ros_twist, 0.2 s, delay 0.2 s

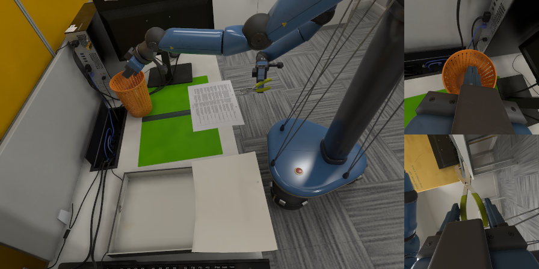R 327 -27 742, 8 100 0, -6 0 -100, 60. L 853 162 946, 76 -10 -65, -13 -99 0, 0. Base. Camera 402 849 1436, 18 -62 -76, -98 -14 -11

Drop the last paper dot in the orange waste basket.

right_twist: {linear: {x: 0.000, y: 0.000, z: 0.000}, angular: {x: 0.00, y: 0.00, z: 0.00}}
right_gripper: {position: 0.059}
left_twist: {linear: {x: 0.002, y: 0.000, z: 0.001}, angular: {x: 0.00, y: 0.00, z: 0.00}}
left_gripper: {position: 0.036}
cmd_vel: {linear: {x: 0.000, y: 0.000}, angular: {z: 0.00}}
